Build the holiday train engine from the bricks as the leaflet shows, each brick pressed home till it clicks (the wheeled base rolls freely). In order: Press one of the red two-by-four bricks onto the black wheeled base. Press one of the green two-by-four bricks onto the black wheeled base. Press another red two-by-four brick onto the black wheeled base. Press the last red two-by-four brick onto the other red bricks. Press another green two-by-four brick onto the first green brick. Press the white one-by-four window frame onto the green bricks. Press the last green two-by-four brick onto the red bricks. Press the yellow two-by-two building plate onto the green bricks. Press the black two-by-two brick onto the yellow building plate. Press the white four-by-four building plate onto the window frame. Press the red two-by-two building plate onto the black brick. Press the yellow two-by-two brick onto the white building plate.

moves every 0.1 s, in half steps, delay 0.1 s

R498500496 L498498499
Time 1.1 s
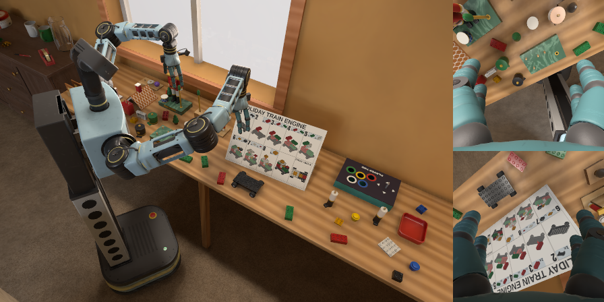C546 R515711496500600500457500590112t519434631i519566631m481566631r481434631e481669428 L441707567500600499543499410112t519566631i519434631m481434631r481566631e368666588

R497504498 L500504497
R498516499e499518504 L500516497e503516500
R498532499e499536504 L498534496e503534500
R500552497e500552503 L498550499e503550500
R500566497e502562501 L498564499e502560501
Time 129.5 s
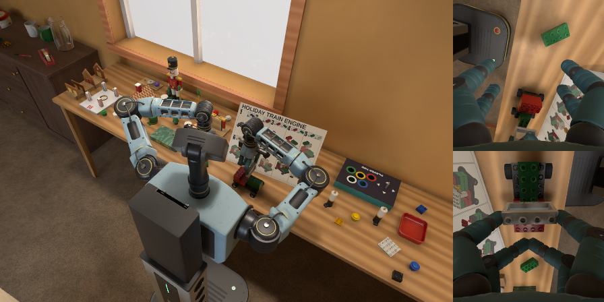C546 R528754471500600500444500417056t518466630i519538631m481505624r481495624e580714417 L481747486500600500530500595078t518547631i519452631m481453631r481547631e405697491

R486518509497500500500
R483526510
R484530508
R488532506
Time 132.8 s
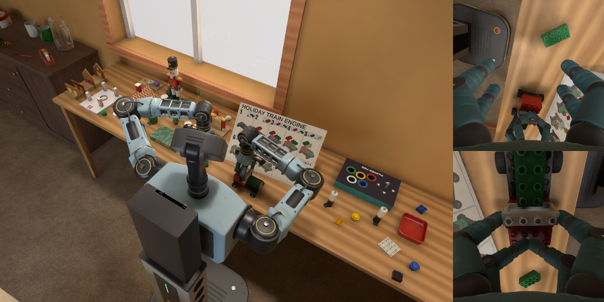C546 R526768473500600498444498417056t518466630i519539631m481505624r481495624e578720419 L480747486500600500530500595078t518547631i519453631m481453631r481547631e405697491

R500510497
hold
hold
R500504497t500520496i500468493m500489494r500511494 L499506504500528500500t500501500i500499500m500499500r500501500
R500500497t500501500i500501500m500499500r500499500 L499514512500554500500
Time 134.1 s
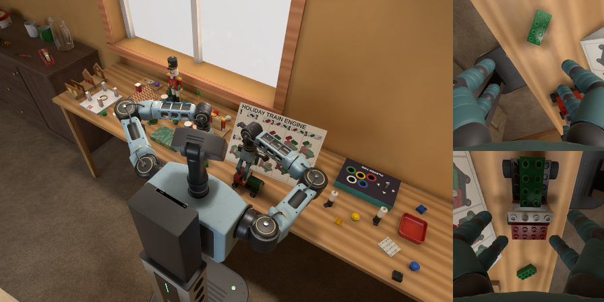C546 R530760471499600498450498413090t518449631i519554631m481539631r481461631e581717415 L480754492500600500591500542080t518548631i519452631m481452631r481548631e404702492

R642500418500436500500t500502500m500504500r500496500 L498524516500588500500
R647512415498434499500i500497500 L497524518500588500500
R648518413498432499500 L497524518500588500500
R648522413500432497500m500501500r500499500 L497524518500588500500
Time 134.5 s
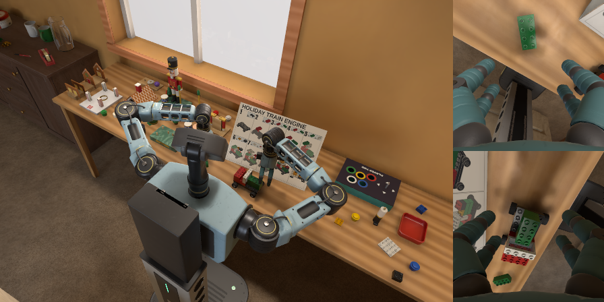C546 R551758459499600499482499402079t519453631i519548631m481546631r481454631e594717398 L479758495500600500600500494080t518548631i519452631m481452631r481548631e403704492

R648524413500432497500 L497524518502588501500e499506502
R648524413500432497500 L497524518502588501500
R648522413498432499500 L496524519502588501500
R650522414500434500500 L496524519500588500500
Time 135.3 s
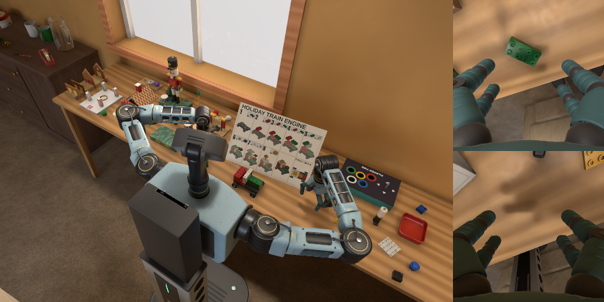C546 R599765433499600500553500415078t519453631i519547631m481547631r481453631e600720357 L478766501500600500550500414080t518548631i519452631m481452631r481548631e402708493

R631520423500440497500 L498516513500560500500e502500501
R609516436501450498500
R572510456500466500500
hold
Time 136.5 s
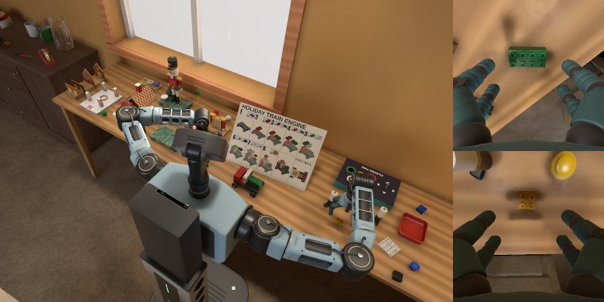C546 R625770418500600500583500444078t519453631i519547631m481547631r481453631e598719346 L477773504500600500514500401080t518548631i519452631m481452631r481548631e401710492

L491560498
L497546498
hold
hold
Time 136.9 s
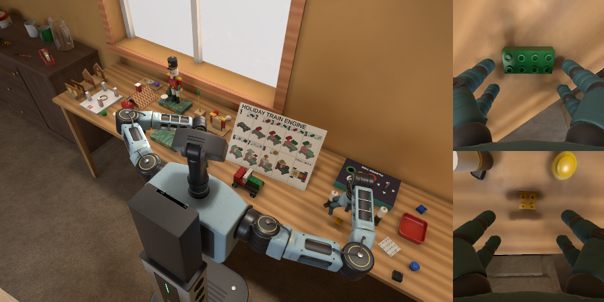C546 R625770418500600500583500444078t519453631i519547631m481547631r481453631e598719346 L474783504500600500514500401080t518548631i519452631m481452631r481548631e400713492

R498498499 L498504499
hold
hold
hold
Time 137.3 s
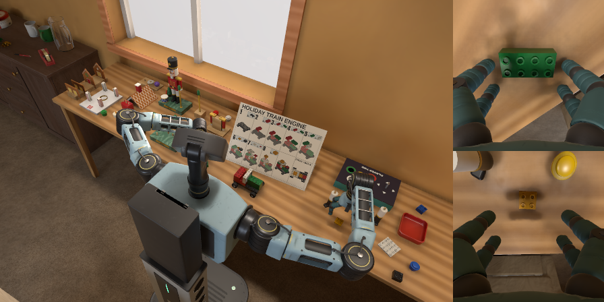C546 R625770418500600500583500444078t519453631i519547631m481547631r481453631e598719346 L474785504500600500514500401080t518548631i519452631m481452631r481548631e400714492

Lt500488500i500512500m500511500r500488500
hold
Lt500488500i500512500m500511500r500488500
Lt500488500i500512500m500511500r500488500
Lt500501500i500499500m500512500r500488500
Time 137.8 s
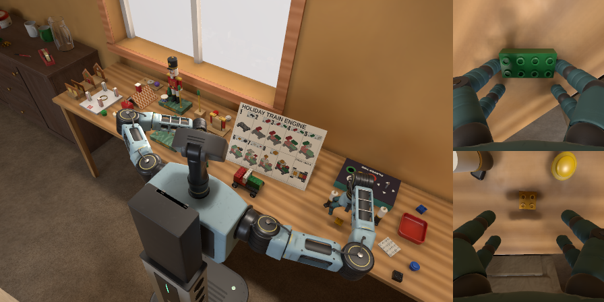C546 R625770418500600500583500444078t519453631i519547631m481547631r481453631e598719346 L474785504500600500514500401061t518538631i519461631m481461631r481538631e400714492

Lm500512500r500488500
Lt500493499i500510499m500508498r500492498
Lt500478495i500531493m500524491r500476491
Lt500466489i500548482m500538480r500462480
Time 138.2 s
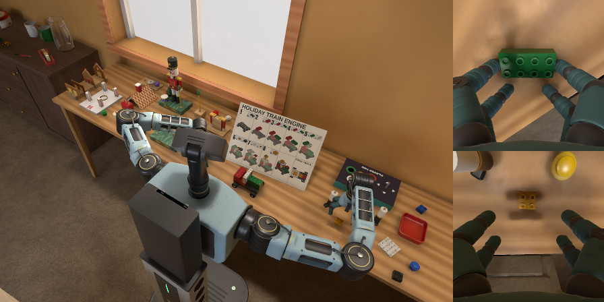C546 R625770418500600500583500444078t519453631i519547631m481547631r481453631e598719346 L474785504500600500514500401061t518537631i519460631m481473631r481526631e400714492

Lt500464487i500553477m500538478r500462478
L498490499t500462486i500556474m500527484
L501474498500504500500i500557473m500521487r500479487
L515452489500512500500i500556474
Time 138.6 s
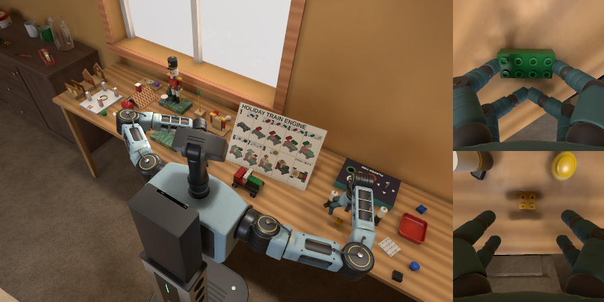C546 R625770418500600500583500444078t519453631i519547631m481547631r481453631e598719346 L474784504500600500514500401056t518533630i519461631m481494623r481504623e400714492

L540436472500526500500
L570428455500540500500e563462526
L595430441500548500500e590456534
L611436433500554500500e610454533
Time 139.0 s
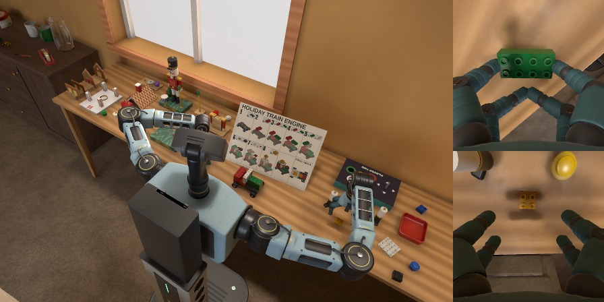C546 R625770418500600500583500444078t519453631i519547631m481547631r481453631e598719346 L479776500500600500502500400056t518533630i519461631m481494624r481504624e404710494

L618442428500556500500e623458528
L620446424498556499500e630462519
L621448423498556499500
L615452428498552499500
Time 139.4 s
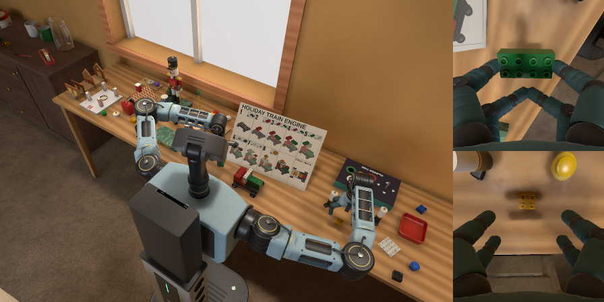C546 R625770418500600500583500444078t519453631i519547631m481547631r481453631e598719346 L498766490499600501472501404056t518533630i519461631m481494624r481504624e422703499

L602458436498546499500
L574470450498536499500
L541482471
L517492487
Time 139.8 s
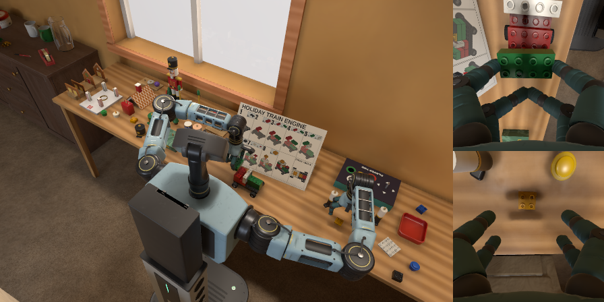C546 R625770418500600500583500444078t519453631i519547631m481547631r481453631e598719346 L515759479499600500448500415056t518533630i519461631m481494624r481504624e441699498

hold
hold
L498500499501500498500
hold
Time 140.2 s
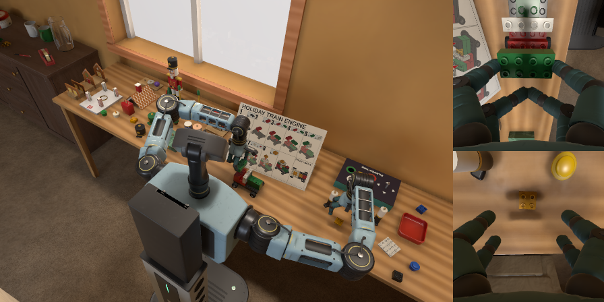C546 R625770418500600500583500444078t519453631i519547631m481547631r481453631e598719346 L517758478500600500444500417056t518533630i519461631m481494624r481504624e444699498

hold
L496510499501500498500
L495520496502500497500
L495532496
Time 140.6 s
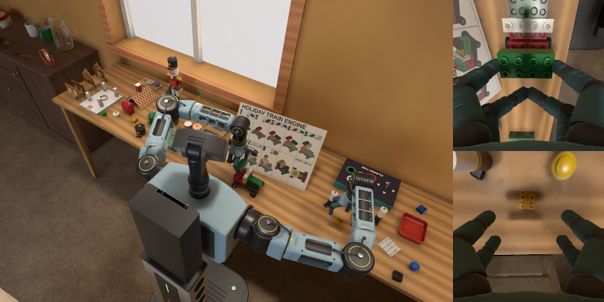C546 R625770418500600500583500444078t519453631i519547631m481547631r481453631e598719346 L517758478500600501444501417056t518533630i519461631m481494624r481504624e444699498

L497538498
L496534499
L497524500
L498512499
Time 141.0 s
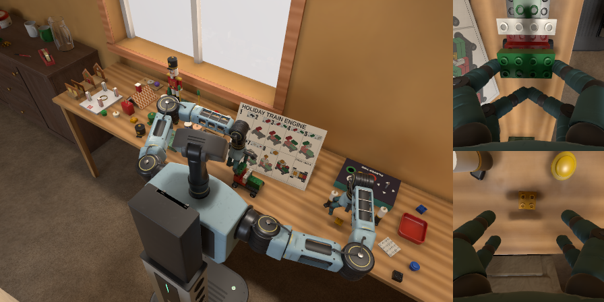C546 R625770418500600500583500444078t519453631i519547631m481547631r481453631e598719346 L517764477501600502444502417056t518533630i519461631m481494624r481504624e444701499

hold
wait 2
L497500500
L497502500
L496504499
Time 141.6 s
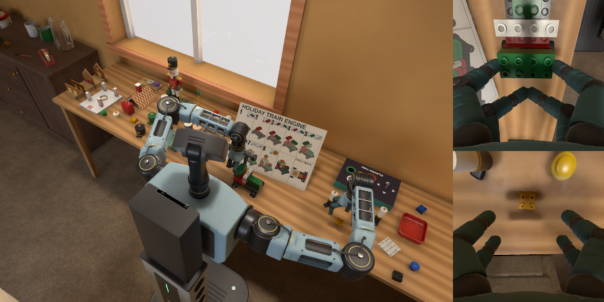C546 R625770418500600500583500444078t519453631i519547631m481547631r481453631e598719346 L517766477501600502444502417056t518533630i519461631m481494624r481504624e444702499

L496506499
L496514499
L497520500500502500500
L498528499
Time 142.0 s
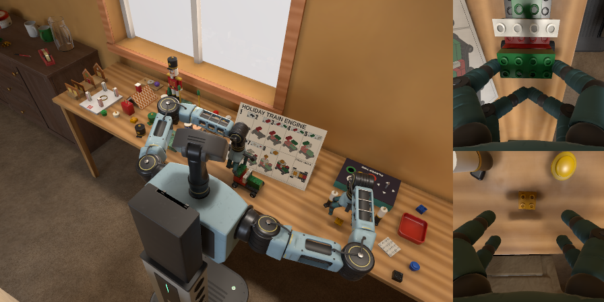C546 R625770418500600500583500444078t519453631i519547631m481547631r481453631e598719346 L517766477501600502444502417056t518533630i519461631m481494624r481504624e444703499

L497536500e507506500
L497534500e507506500
hold
L496520502
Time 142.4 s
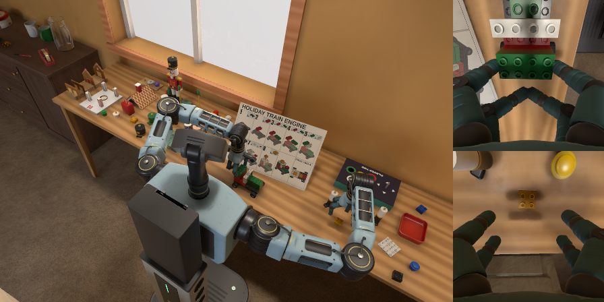C546 R625769418500600500583500444078t519453631i519547631m481547631r481453631e598719346 L517768477503600501444503417056t518532630i519460631m481494624r481504624e443703499

L496512502
L496510502
hold
hold
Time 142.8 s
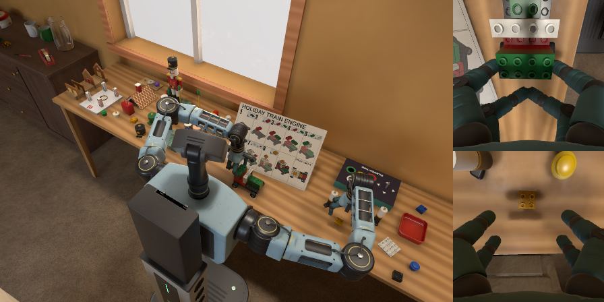C546 R625770418500600500583500444078t519453631i519547631m481547631r481453631e598719347 L517768477503600501444502417056t518532630i519460631m481494624r481504624e443703499

hold
Rt500512500i500488500m500488500r500512500 Lt500480496i500532493m500511494r500489494
Lt500501500i500501500m500499500r500499500
Rt500512500i500488500m500488500r500512500 Lt500502500i500498500m500498500r500502500
